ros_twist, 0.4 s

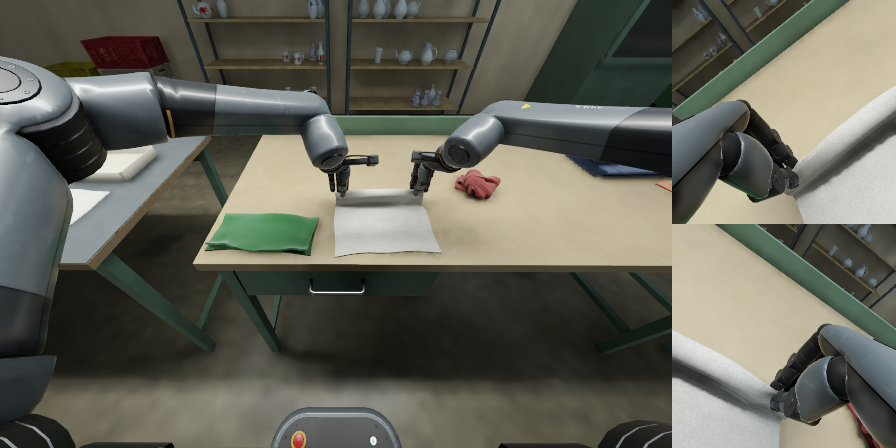R 646 -222 864, 6 8 -100, 100 -6 5, 0, tips 15 35 124, 24 51 125, 6 53 126, -13 47 121. L 641 -19 866, 7 -9 -99, -100 6 -7, 0, tips 16 -34 124, 24 -51 125, 6 -49 125, -13 -48 121. Base. Head 0 45. Camera 132 0 1237, 71 0 -71, 0 -100 0

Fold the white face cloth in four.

right_twist: {linear: {x: -0.073, y: -0.003, z: 0.020}, angular: {x: 0.00, y: -0.12, z: 0.00}}
right_gripper: {position: 0.000}
right_thumb: {thumb_x: 0.000, thumb_y: 0.000, thumb_z: 0.000}
right_index: {index_x: 0.000, index_y: 0.000, index_z: 0.000}
right_middle: {middle_x: 0.000, middle_y: 0.000, middle_z: 0.000}
right_ring: {ring_x: 0.000, ring_y: 0.000, ring_z: 0.000}
left_twist: {linear: {x: -0.077, y: -0.002, z: 0.019}, angular: {x: 0.00, y: -0.12, z: 0.00}}
left_gripper: {position: 0.000}
left_thumb: {thumb_x: 0.000, thumb_y: 0.000, thumb_z: 0.000}
left_index: {index_x: 0.000, index_y: 0.000, index_z: 0.000}
left_middle: {middle_x: 0.000, middle_y: 0.000, middle_z: 0.000}
left_ring: {ring_x: 0.000, ring_y: 0.000, ring_z: 0.000}
cmd_vel: {linear: {x: 0.000, y: 0.000}, angular: {z: 0.000}}
head: {pan: 0.00, tilt: 0.00}
